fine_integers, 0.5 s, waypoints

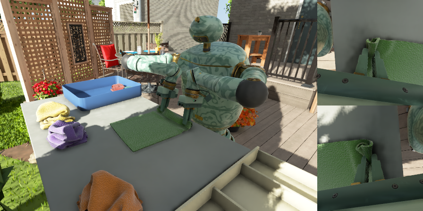R 387 -68 827, 22 -6 -97, -97 3 -22, 8. L 396 110 828, 23 6 -97, 97 -9 23, 11. Base. Camera 975 619 1232, -58 -72 -39, -78 62 1
38734,-6773,82721,-20886,21639,-2989,803,39628,11009,82831,22106,20401,3164,1096,0,0,0

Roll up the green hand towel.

38842,-6783,84281,-21712,22753,-918,604,40107,10959,84431,23176,21367,1298,634,-7,-15,-2
